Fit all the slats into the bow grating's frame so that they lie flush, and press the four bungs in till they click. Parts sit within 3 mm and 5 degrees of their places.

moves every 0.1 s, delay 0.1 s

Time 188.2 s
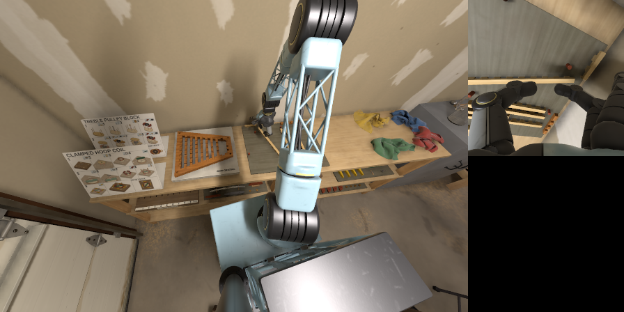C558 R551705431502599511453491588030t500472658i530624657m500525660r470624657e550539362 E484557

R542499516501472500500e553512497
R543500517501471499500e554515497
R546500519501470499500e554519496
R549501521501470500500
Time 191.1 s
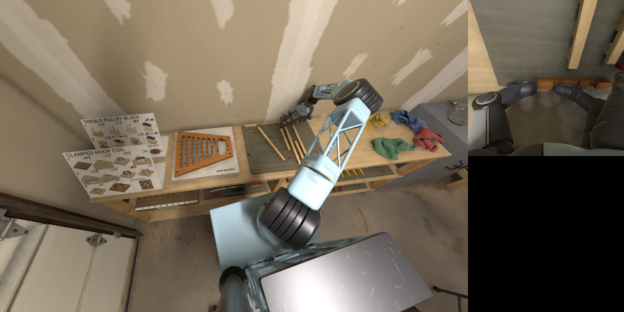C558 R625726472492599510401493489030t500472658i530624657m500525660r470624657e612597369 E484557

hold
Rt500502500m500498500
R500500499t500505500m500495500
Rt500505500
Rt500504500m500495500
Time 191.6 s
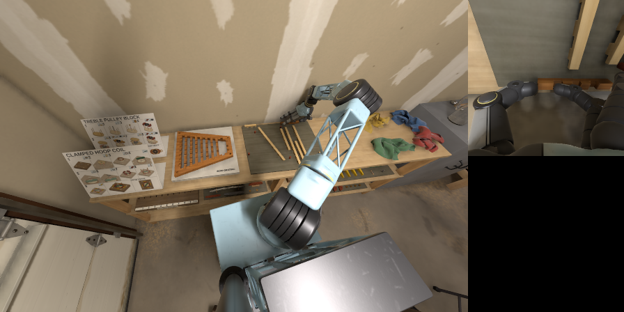C558 R625726472492599510401493489025t500474658i530624657m500523660r470624657e612597369 E484557

Rt500500499m500499500
Ri500499501m500497498r500499501
Rt500502498i500494505m500494497r500494505
Ri500493506m500493497r500493506
Rt500504499i500492506m500492497r500492506
Rt500505498i500492506r500492506
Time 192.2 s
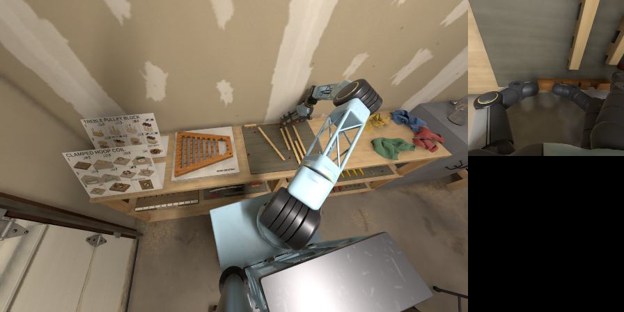C558 R625726472492599510401493489023t500475658i530620661m500521660r470620661e612597369 E484557

Ri500492506m500491496r500492506
Ri500492505r500492505
Ri500492505r500492505
R500499500t500506498i500492505m500490496r500492505
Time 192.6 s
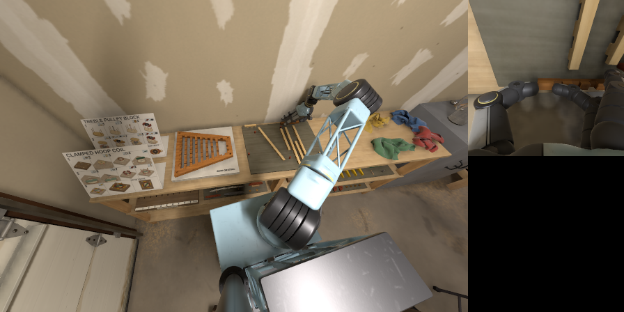C558 R625726472492599510401493489023t500475658i530609669m500521660r470610668e612597369 E484557

R500493500i500492505m500490495r500492505
R500485500i500492505m500489495r500492505
R499477499i500494503r500493504
R496475496
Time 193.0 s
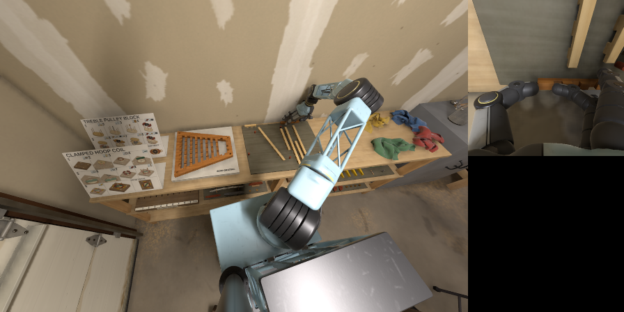C558 R625723472492599510401493489022t500475658i530601674m500521661r470602673e612595369 E484557

R486480483
R476487469i500498501
R466491455
R462492449
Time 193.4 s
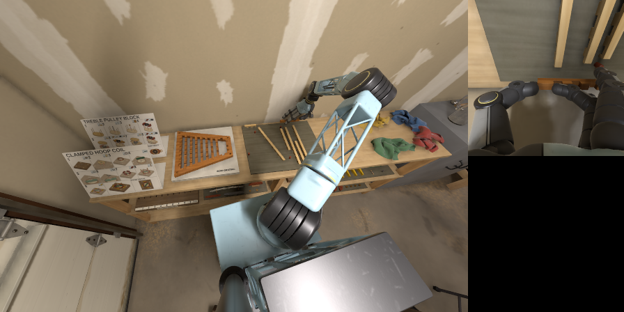C558 R619716466492599510401494489022t500475658i530597675m500521661r470597676e611583364 E484557

R459493446499499500500
R458494446e489458480
R458496446e487462482
R459497445e484465484
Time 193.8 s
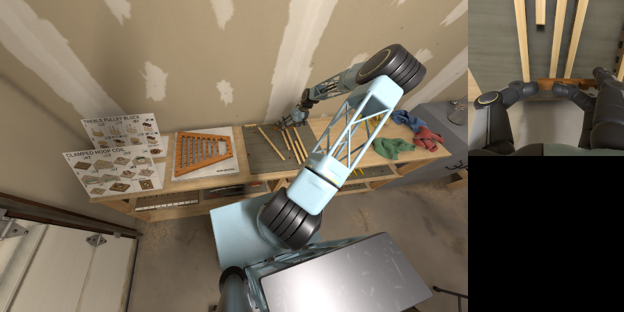C558 R603713444493599510401494488022t500475658i530596676m500521661r470597676e607563356 E484557

R459498446e480467487
R458500446e477470490
R458503446e474474494
R459505446e471477497
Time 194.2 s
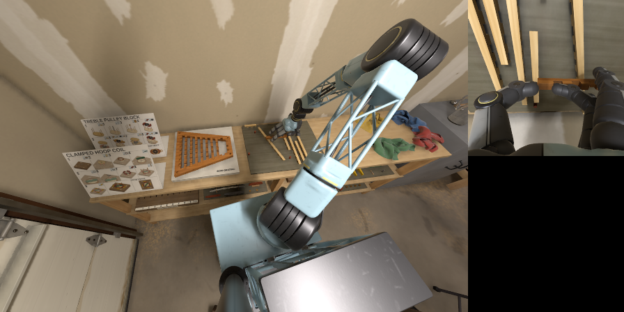C558 R585712422493599510401494488022t500475658i530596676m500521661r470597676e598548350 E484557

R459506447e467480501
R460507448e463483505
R465508454e463487507
R472508462e467492509
